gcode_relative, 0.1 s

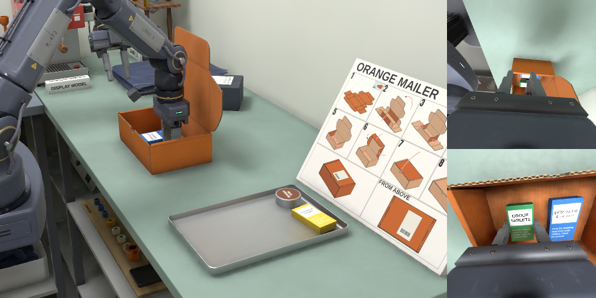R 497 -38 29, 0 0 -100, 0 100 0, 49. L 448 201 150, 0 -42 -91, 100 0 0, 35. Base. Camera 4 -1289 625, 41 81 -41, 89 -45 0

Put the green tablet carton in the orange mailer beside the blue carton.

T1 G91 G1 X-0.1 Y-0.1 Z-1.0 A0.0 B0.0 C0.0 S63.2
